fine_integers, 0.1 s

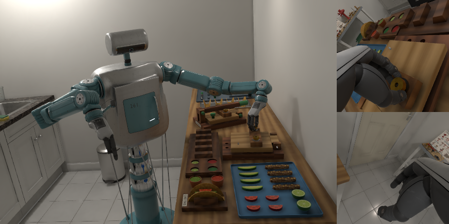R 563 -375 275, 3 16 -99, 97 -25 -1, 29, tips 15 17 124, 15 77 125, 6 43 74. L 522 441 105, 0 1 -100, -25 97 1, 22, tips 15 -24 124, 24 -61 126, 6 -60 125. Base. Camera 1511 -749 734, -79 53 -31, 58 81 -11
56340,-37488,27505,-23963,-18518,-1890,2851,1451,1686,12417,1480,7749,12539,620,4323,7373,52216,44145,10547,-3904,31169,108,2162,1524,-2400,12426,2422,-6127,12570,602,-5998,12475,0,0,0

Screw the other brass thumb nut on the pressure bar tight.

56295,-37453,27534,-23955,-18519,-1903,2823,1463,1726,12420,1482,7751,12537,621,4326,7386,52165,44131,10522,-3764,31219,175,671,1543,-3574,12150,2290,-5456,12361,591,-5558,12289,-9,3,-1
